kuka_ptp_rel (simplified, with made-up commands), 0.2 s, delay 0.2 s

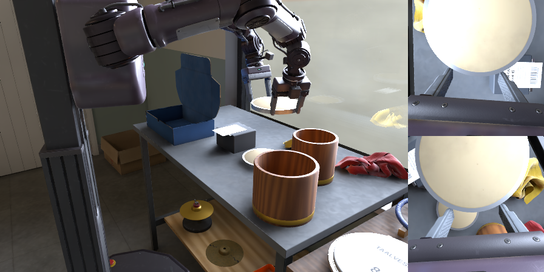R joints 105 12 -119 68 -51 31 -108, 606 0 184, 3 33 -94, 99 -10 0, 80. L joints 108 39 -121 82 -55 27 -117, 592 185 185, 8 -32 -94, -97 -25 1, 80. Torso joints 718. Base. Camera 105 -941 507, 20 91 -37, 97 -23 -3

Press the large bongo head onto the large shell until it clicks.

R: PTP_REL {A1 -0.03, A2 0.00, A3 -0.04, A4 -0.09, A5 0.02, A6 0.07, A7 -0.06}
R: GRIP(79.8)
L: PTP_REL {A1 -0.04, A2 -0.11, A3 0.00, A4 -0.11, A5 0.00, A6 0.03, A7 0.01}
L: GRIP(80.2)
SET_base({forward 0.5, left -4.7, turn_left -0.12})
